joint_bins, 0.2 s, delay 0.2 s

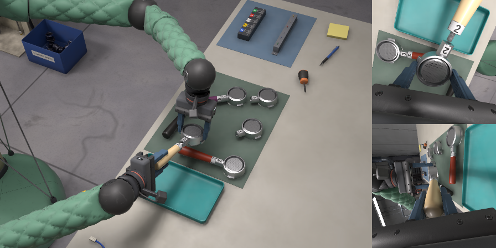R joints 66 24 -58 81 -66 55 -153, 905 102 168, 0 94 -34, 19 -34 -92, 29. L joints 73 40 -60 84 84 -98 141, 905 257 127, 0 -21 -98, -98 -19 4, 69. Torso joints 621. Camera 1434 -529 1291, -37 53 -77, 84 54 -3

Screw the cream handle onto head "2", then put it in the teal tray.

129 128 127 128 128 128 134 1 128 128 128 128 128 128 128 137 128
